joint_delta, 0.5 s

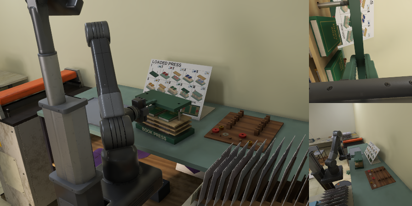R joints -51 47 131 61 -89 89, 420 89 174, 99 -16 0, 0 0 100, 16. Torso joints 477. Base. Camera -685 -765 760, 73 56 -39, 59 -81 -7

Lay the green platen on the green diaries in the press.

R500526497500484520485 B500500500
